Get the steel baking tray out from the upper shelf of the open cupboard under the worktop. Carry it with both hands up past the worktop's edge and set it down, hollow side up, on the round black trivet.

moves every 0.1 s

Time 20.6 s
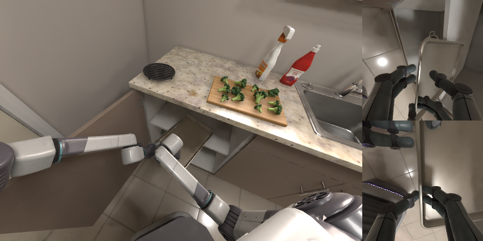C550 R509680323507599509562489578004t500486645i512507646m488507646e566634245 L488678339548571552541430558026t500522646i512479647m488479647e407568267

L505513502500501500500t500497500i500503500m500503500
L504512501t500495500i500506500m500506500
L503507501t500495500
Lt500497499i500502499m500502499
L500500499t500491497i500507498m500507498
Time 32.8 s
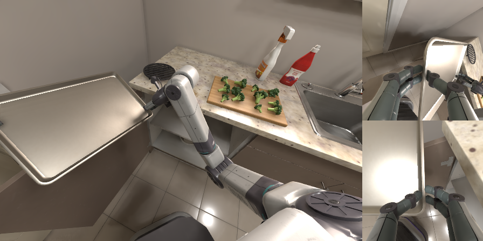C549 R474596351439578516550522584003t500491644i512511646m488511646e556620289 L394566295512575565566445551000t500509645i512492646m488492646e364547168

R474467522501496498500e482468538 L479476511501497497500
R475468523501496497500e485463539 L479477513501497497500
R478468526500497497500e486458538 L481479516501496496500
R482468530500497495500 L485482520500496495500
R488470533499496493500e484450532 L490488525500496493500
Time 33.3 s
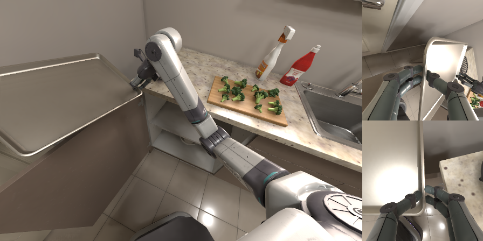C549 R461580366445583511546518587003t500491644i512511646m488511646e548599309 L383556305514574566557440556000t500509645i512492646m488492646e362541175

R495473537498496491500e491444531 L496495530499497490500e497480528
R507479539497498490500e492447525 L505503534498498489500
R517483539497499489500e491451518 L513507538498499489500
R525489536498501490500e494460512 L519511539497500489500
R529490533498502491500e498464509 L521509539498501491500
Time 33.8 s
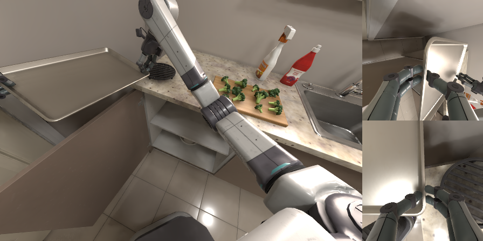C550 R469572387462592505547515587003t500491644i512511646m488511646e544572321 L388561325528574561543434561000t500509645i512492646m488492646e362531193

R533493529498503493500 L524508538499503493500
R535495526499503494500 L525507536500504494500
R538496524500504495500 L527506537500504495500
R539497522500505496500 L528505537500504496500
R540498520499505496500 L528505536501505496500
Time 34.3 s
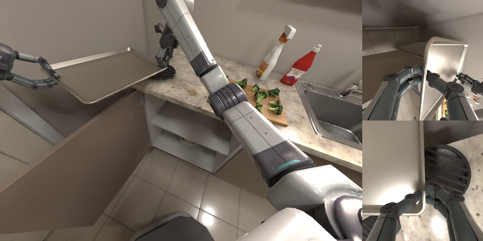C550 R488570401471596505555512583003t500491644i512511646m488511646e548561324 L402566346540573556541431560000t500509645i512492646m488492646e366529216

R540497518499506497500 L528504536501506497500
R540498516500506497500 L528504535501505498500e518505545
R541499516501506498500 L529504535501505498500e521506545
R540499515501506498500 L529504534501506498500e524509544
R540500514500506498500 L529505534501506498500e528510546
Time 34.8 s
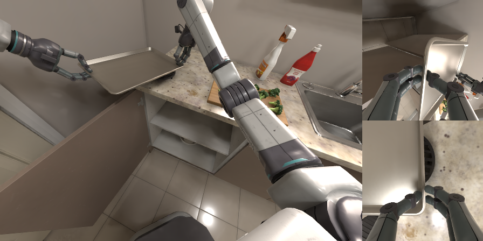C550 R510571411476597507565510576003t500491644i512511646m488510646e556557326 L418570366549571550545430555000t500509645i512492646m488492646e376532239

R536498512500506498500 L526503531502505498500e527512539
R531500510500505498500 L523503525502504499500t500478487i500518491m500515493
R520500506500503498500 L515502517501503499500
R512497502501502499500 L509499509
R505497499 L503498502
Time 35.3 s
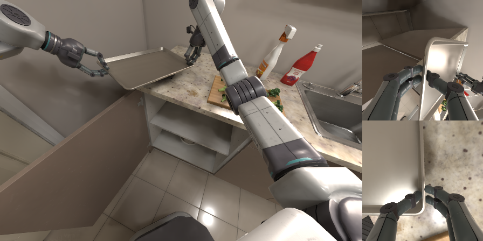C550 R522572416479597509570509571003t500491644i512511646m488510646e560555326 L428572377554570547547429552000t500509645i512492646m488492646e387535253

hold
hold
L499498498
hold
hold
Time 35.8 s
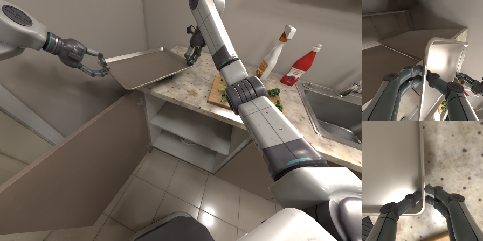C550 R522572416479597509570508571003t500491644i512511646m488510646e560555326 L427572377553570548547429552000t500509645i512492646m488492646e387535254

R501498496
R501498495 L499496497
hold
R501497497
hold
hold
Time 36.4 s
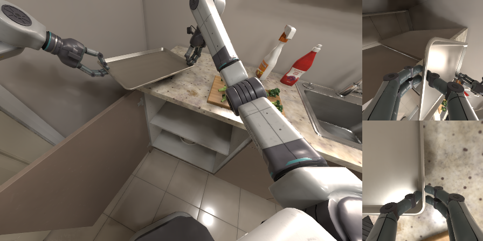C550 R522572415479597509570508571003t500491644i512511646m488510646e561555326 L427572377553570548547429552000t500509645i512492646m488492646e387535253

R504498499 L501498501501501499500
R507498500500501499500 L504499504
R513499503501502499500 L509501510501502500500
R518500506501503500500 L514501516502503500500
R522503508501504500500 L517505520502503499500
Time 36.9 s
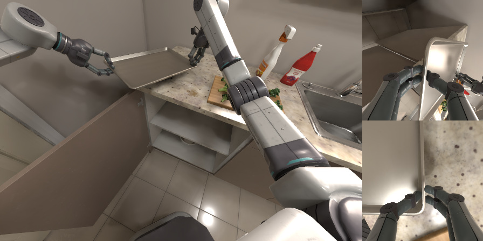C550 R527572418480597510572508569003t500490644i512511646m488510646e562555326 L431574382555569547549428549000t500509645i512492646m488492646e393538259

R522506508502504499500 L517509520502503499500
R515511504 L511513512
R508515500 L505515505501501499500
R502512497 L500512499
R500509497 L499509497
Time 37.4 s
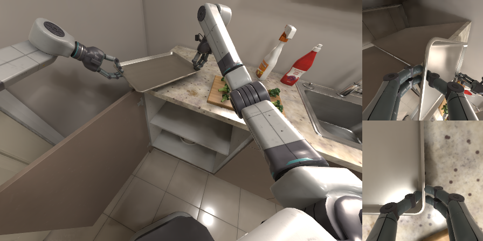C550 R534580421481597512574506567003t500490644i512511646m488510646e565558326 L436582389558568545550427547000t500509645i512492646m488492646e403545267

R499506497 L499506496
R500505497 L499504496
R500502497 L499501497
hold
hold
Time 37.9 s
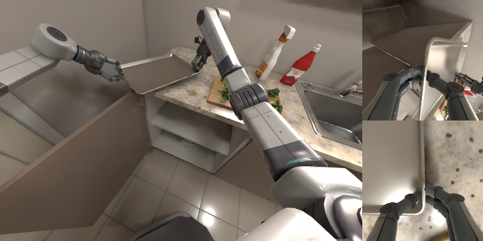C550 R533582421481597513574506567003t500490644i512511646m488510646e566560326 L436585390558568545550427547000t500509645i512492646m488492646e403547267

Rt500514493i500487495m500488494 L500500497t500483491i500513494m500511496
Rt500505498i500496498m500496498 Lt500494497i500505498m500504498
R500502497t500499500i500501500m500501500 Lt500501500i500499500m500499500
Rt500499500i500501500m500501500 L500499497500500500500t500501500m500499500
Rt500498500i500501500m500502500 Lt500501500i500498500m500498500
R500502497499500500500t500497500i500502500m500502500 Lt500501499i500497500m500497500
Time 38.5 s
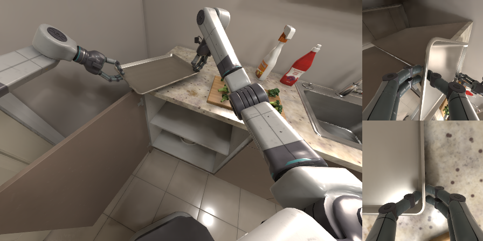C550 R533582422481597513574506567007t500489644i512513646m488512646e566560326 L436585389558568545550427547004t500512646i512491646m488490646e403547267

Rt500496501i500503500m500503500 Lt500505499i500494500m500494500
R500501498t500495501i500503500 Lt500507499i500493500m500494500
Rt500495501i500502500 Lt500507500
Lt500504501i500496501m500497501
R499500496t500494501i500502500m500502500 L500497497t500503501i500495501m500495501
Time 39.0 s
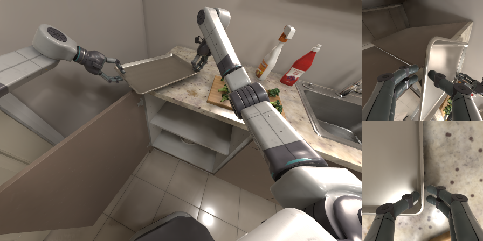C550 R534582422481597512574507566013t500486644i512516646m488515646e565559326 L436585389558568545550427547019t500520645i512484646m488484646e403547267

R499496496t500489502i500504500m500505500 L498495496t500503501i500495501m500495501
R499491497t500488502i500504500m500505500e497489500 L495491494i500496500
R499480497501500500500t500493501i500504500 L491484490t500502500
R501469496t500499500m500503500 L487478485
R502459495504500501500t500503500 L481476476
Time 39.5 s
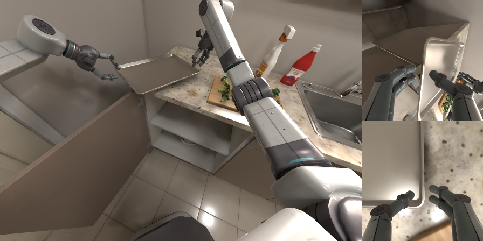C550 R534575421481597512574506566028t500475645i512521646m488520646e566555326 L432579386557568545550427547026t500522646i512479647m488480647e398543264

R504453495507500501500 L477475470
R506451494509500501500 L475476466499500500500
R506452494510500502500 L477478466498500499500
R505460495508500502500 L480482471e483491480
R505467496506500501500 L484486476
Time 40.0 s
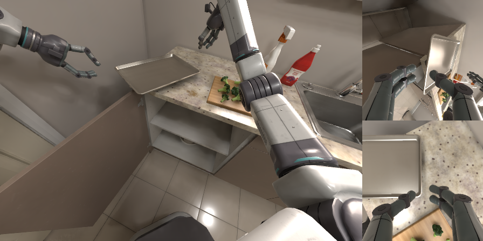C550 R537549420478593528574497567026t500478645i512521646m488521646e570550327 L419567369558568545549427548026t500522646i512479647m488479647e382536249

R503477497504500501500 L489490483
R502486498503500501500 L494494490
R501493498 L498496495
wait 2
R500499498
hold
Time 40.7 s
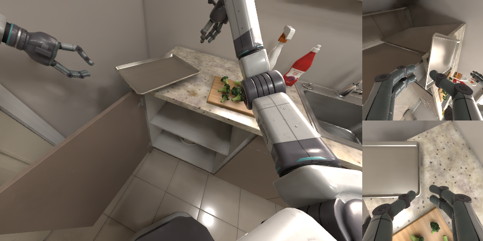C550 R538544420477592532574496567026t500478645i512521646m488521646e571548327 L417566366558568544549427548026t500522646i512479647m488479647e379535245

L500498499
R500499499
hold
hold
R500499498
hold
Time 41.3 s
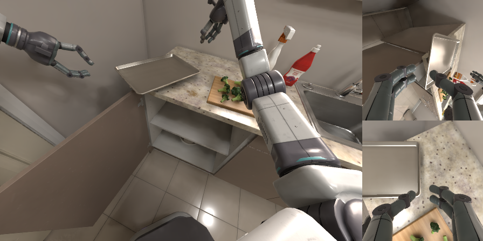C550 R538544420477592531574496567026t500478645i512521646m488521646e570548327 L417565366558568544549427548026t500522646i512479647m488479647e379535245

hold
hold
hold
hold
hold
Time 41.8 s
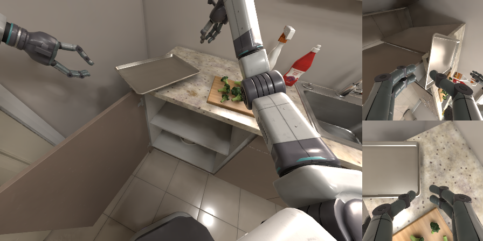C550 R538544420477592532574496567026t500478645i512521646m488521646e570548327 L417565366558568544549427548026t500522646i512479647m488479647e379535245

done
